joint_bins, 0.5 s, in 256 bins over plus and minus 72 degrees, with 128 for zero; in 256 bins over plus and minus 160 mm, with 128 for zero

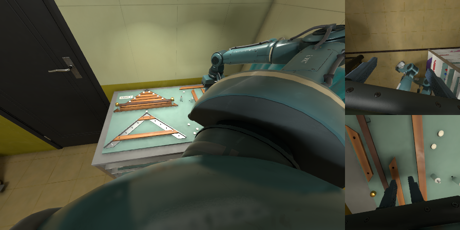R joints 57 108 -81 95 99 -67 26, 250 -614 76, 0 0 -100, 64 77 0, 26. L joints 98 97 -78 121 -81 107 -123, 302 435 237, 1 0 -100, 52 -85 0, 110. Torso joints 265. Base. Head -51 48. Camera 79 -61 503, 42 -52 -75, -78 -63 0

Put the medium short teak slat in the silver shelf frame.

126 124 123 118 131 132 125 61 128 128 128 128 128 128 128 255 128 128 128 128 128 128
